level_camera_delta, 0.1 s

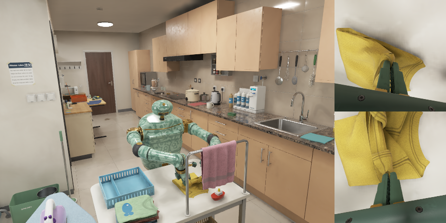R 89 756 1231, 17 93 33, 46 23 -86, 3. L 215 753 1292, -29 95 11, 40 23 -89, 4. Base. Camera 824, -1 22 97, 100 3 0

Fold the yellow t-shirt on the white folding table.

R505511489501500501503 L505511489502500500502 B500500500
